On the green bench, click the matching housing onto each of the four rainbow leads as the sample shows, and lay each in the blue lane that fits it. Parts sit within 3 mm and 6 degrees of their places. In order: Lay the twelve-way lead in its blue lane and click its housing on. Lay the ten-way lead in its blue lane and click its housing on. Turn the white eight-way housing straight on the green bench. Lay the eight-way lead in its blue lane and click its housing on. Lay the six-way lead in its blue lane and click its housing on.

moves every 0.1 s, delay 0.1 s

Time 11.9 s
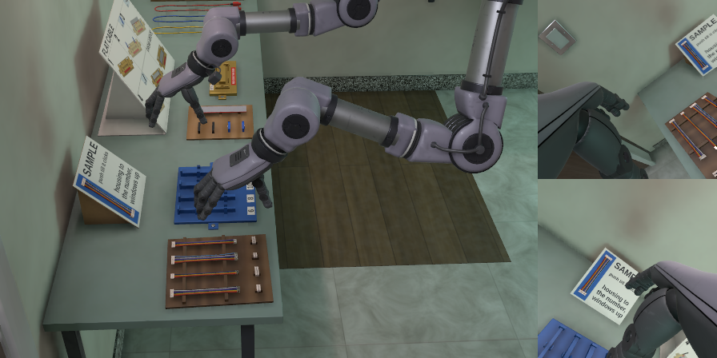C538 R447725587500600500400500496096t515488623i526605624m505606625r484606622l460602603e547668620 L485705491500600500600500504096t515512623i526395624m505394625r484394622l460398603e587676499

hold
Lm500502500
Lm500519499r501511501l500502501
Lm500544485r504542494l505524507
Lm500555462r505563467l511553495
Li500501500m500542456r504551447l512561467
Lm500518468r501523457l507539453
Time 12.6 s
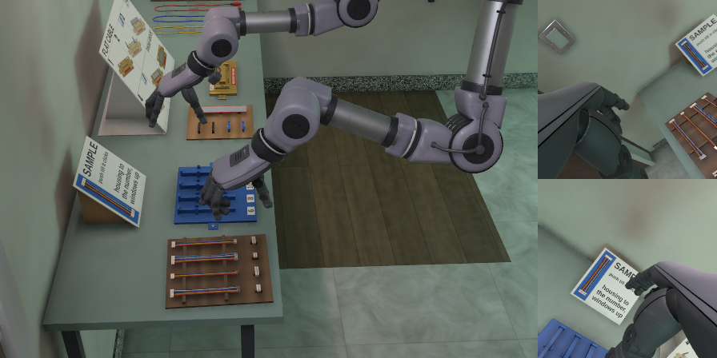C538 R447725587500600500400500496096t515488623i526605624m505606625r484606622l460602603e547668620 L485705491500600500600500504076t515512623i526395624m505447600r489449603l469439606e587676499

Lr500504479l502511465
Li500499500m500501494r500501493l499498485
Lm500500496r500500495l500499494
Rm500498500
Rm500481499r501490501l500498501 Lr500499498
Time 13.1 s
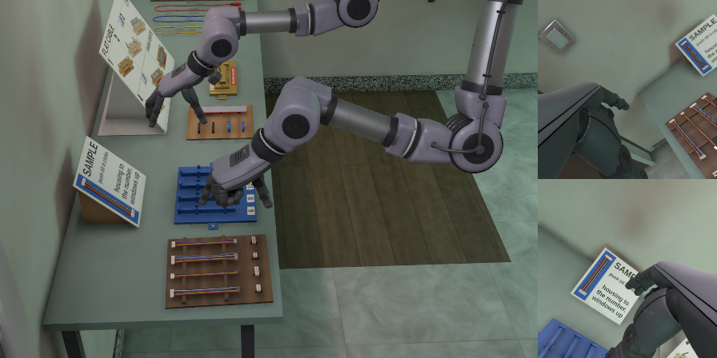C538 R447725587500600500400500496096t515488623i526605624m505606625r484606622l460602603e547668620 L485705491500600500600500504072t515512623i526395624m505456575r489461567l473462561e587676499

Rm500456485r504458494l505476507
Rm500445462r505437467l511447495
Ri500499500m500458456r504448447l512439467
Rm500482468r501477457l507461453
Rr500496478l502489465
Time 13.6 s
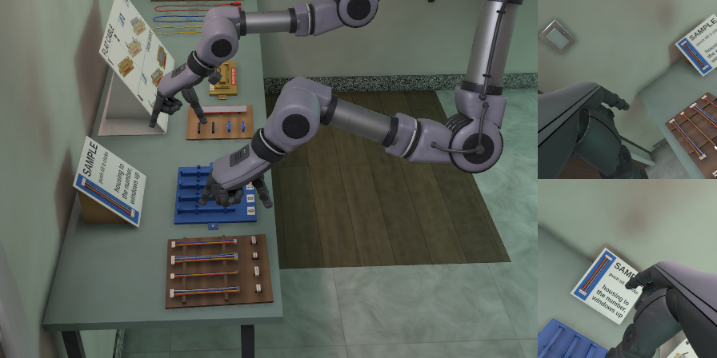C538 R447725587500600500400500496072t515488623i526604625m505545585r489540581l473540587e547668620 L485705491500600500600500504072t515512623i526395625m505456575r489460566l473463560e587676499

Ri500501500m500499494r500499493l499502485
Rm500500496r500500495l500501494
B500499503
B499495510
B498490521
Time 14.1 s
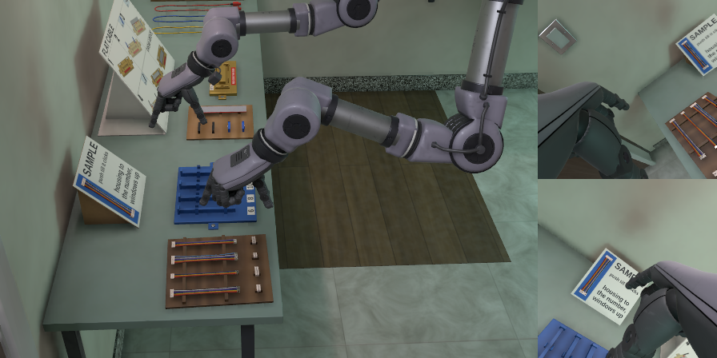C538 R447725587500600500400500496072t515488623i526605624m505544575r489540567l473538560e547668620 L485705490500600500600500504072t515512623i526395625m505456575r489460566l473463560e587676499

B497484532
B497480541
B496475550
B496471558
B496468565
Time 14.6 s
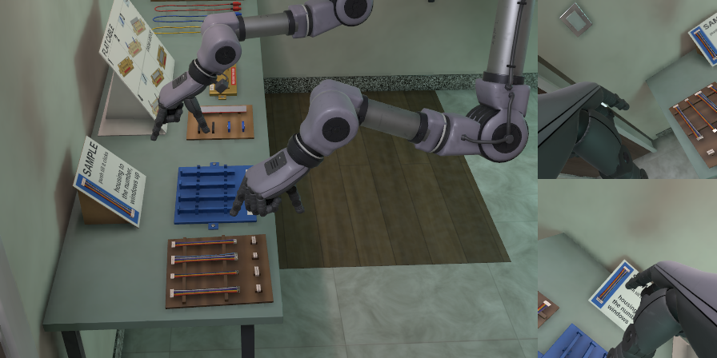C538 R450725574500600500402500481072t515488623i526605625m505544575r489540566l473537560e544668622 L502705484500600500598500519072t515512623i526395625m505456575r489460566l473463560e600676507

B495465572
B495464575
B495462578
B495461578
B495460581
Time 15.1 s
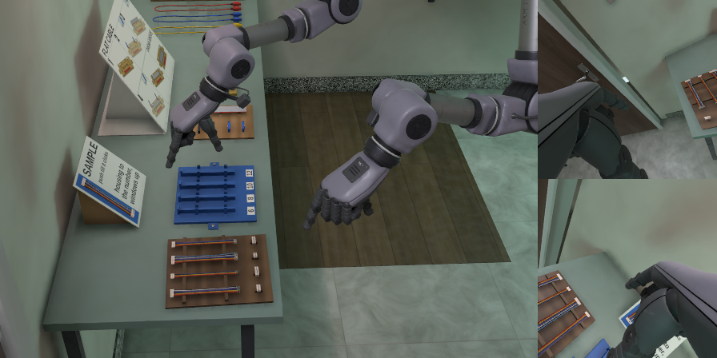C538 R460725552500600500411500455072t515488623i526605625m505544575r489540566l473537560e538668624 L535705480500600500589500545072t515512623i526395625m505456575r489460566l473463560e622676527

B496462578
B496463577
B496464573
B495467567
B496470560
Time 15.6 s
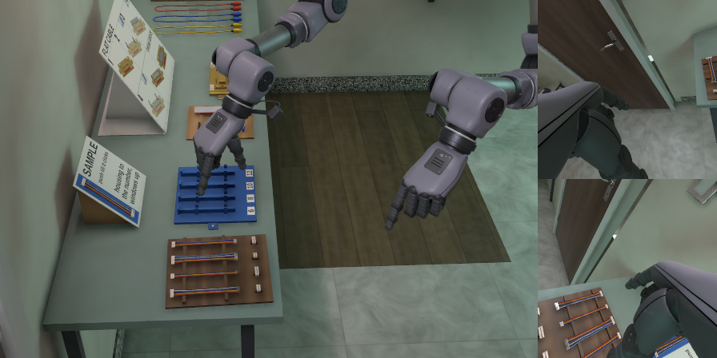C538 R477725534500600500427500431072t515488623i526605625m505544575r489540566l473537560e530667624 L568705486500600500573500569072t515512623i526395625m505456575r489460566l473463560e639676556

B496475551
B497479544
B497483535
B498488525
B499493514
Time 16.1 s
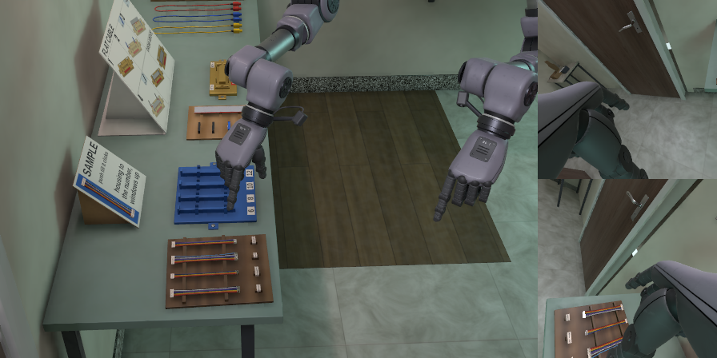C538 R488725525500600500440500420072t515488623i526605625m505544575r489540566l473537560e526668624 L587705493500600500560500580072t515512623i526395625m505456575r489460566l473463560e645676577

hold
hold
hold
hold
R495497498498501502500t500501500i500499500 L498500501499501500500t500499500i500501500
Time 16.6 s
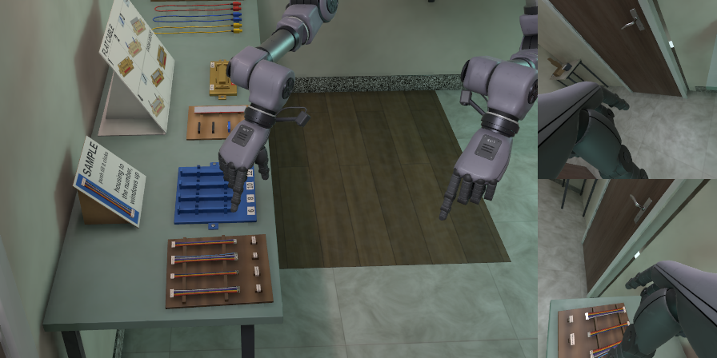C538 R489725524500600500441500419072t515488623i526605625m505544575r489540566l473537560e525668623 L588705494500600500559500581072t515512623i526395625m505456575r489460566l473463560e645676580

R489494496496503505500t500504501i500496501 L496500501499502500500t500496501i500504501
R481491493493505508500t500507501i499493501 L494499502499504501500t500493501i499507501
R475487490491507510500t500510501i499491501 L492499503498506501500t500490501i499509501
R472483488489507511500t500511500i499489500 L487498505495509502500t500489500i499511500
R472482488488507512500t500511497i499489496 L481498507494512503500t500489500i499511500
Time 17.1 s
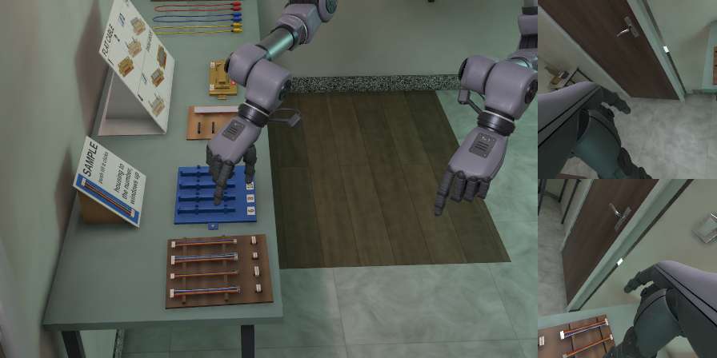C538 R481721521489599491436486424061t515495624i525597626m505544575r489540566l473537560e524667623 L586705495499600498564502577060t515505624i525403626m505456575r489460566l473463560e644677580

R473480488487506513500t500511492i499490492 L478498508493515503500t500489500i499510500
R474477487486504513500t500510488i499490488 L476498509493516502500t500489500i499510500
R476475487486502512500t500510487i499491488 L476497509493516503500t500489500i499511500
R478473487486501512500t500510491i499491491 L475497509492517503500t500489500i499511500
R482473487486499512500t500510496i499491496 L476497508492517503500t500491500i499511500
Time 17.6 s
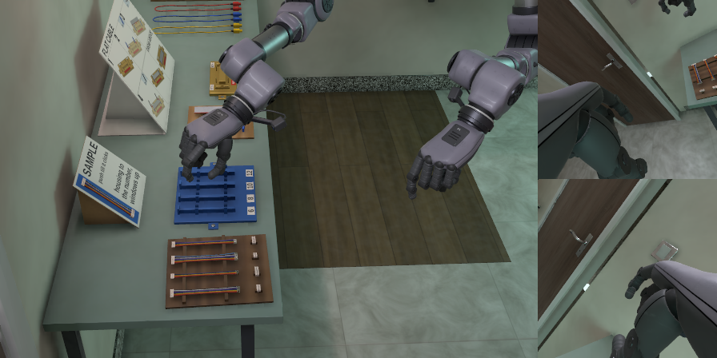C538 R465707513464588467437452439031t515515611i524577612m505544575r489540566l473537560e522666622 L573703499491598485583516554032t515486624i523421626m505456575r489460566l473463560e639679584

R484471487485498512500t500510499i499490499 L475498509492517503500t500492500i500505500
R488471487485496511500t500505500i499495500 L476498508493516503500t500503500i500502500
R492470487486493510500i500495500 L476498508493516503500t500493498i499512497m500500498r500500499l500500499
R495471487487491510500 L476497508493517503500t500501500i500502500m500500499r500500499l500499500
R498472488488490510500t500501500 L476498509493517504500t500499500i500501500r500501500
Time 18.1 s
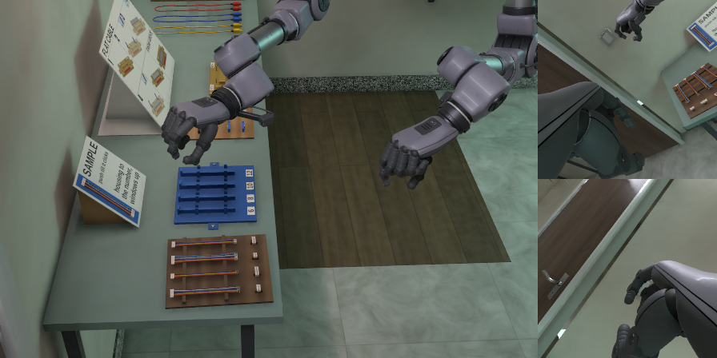C538 R458691504452567443454426451016t515524609i523567610m505544575r489540566l473537560e520665621 L559702503480595475594526523017t515478624i522435625m505456574r489460566l473463559e632680586

R503474488489487509500t500502500 L476498508492517504500t501490499i500507498m500500499r500500499l500500499
R506478489491486507500e495497498 L477498508493516503500t500498500i500498500m500500501r500500501l500501500
R505484492494489505500t500502498i499496498m500500499r500500499l500500499e503497494 L481498506494513502500
R505490495497492503500t500500499i500500501l500501500e508498494 L488498503496508501500t499504501r500500501l500500501
R506493497499493502500t500501499i500498499 L491499504497507501500
